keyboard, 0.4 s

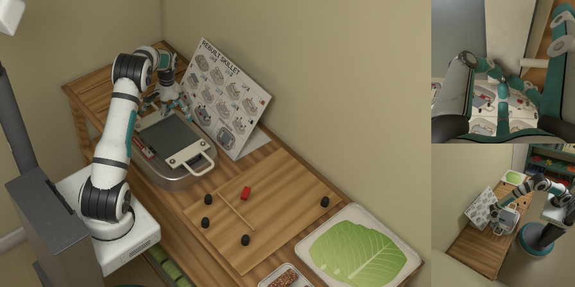R -132 1459 1446, 0 100 0, 19 0 98, 16, tips 0 -16 133, 97 -31 142, 10 12 133, -9 13 133, -94 -30 143. Base. Camera 1556, 3 75 66, 100 -4 0

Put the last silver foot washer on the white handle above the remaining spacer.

> z4 thumb 0 -5 1 index 3 -1 -3 middle 2 4 1 ring -2 4 1 little -4 -2 -3
